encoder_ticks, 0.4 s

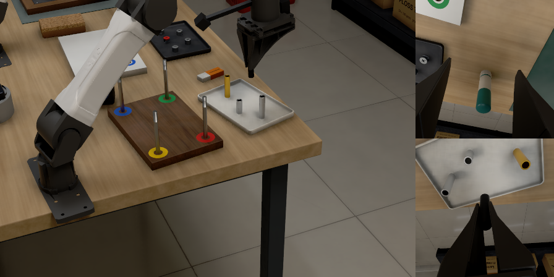R joints 8 46 43 85 91 6, 489 -236 103, 9 0 -100, -5 100 -1, 11. L joints 0 26 73 82 87 -2, 398 294 122, -2 -5 -100, 4 100 -5, 75. Camera -127 -1314 752, 36 75 -56, 89 -45 -2
2142,2573,2541,3019,3081,2112,11,2046,2341,2878,2985,3037,2022,75

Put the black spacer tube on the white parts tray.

2142,2583,2638,2938,3078,2112,8,2046,2341,2878,2985,3037,2022,75
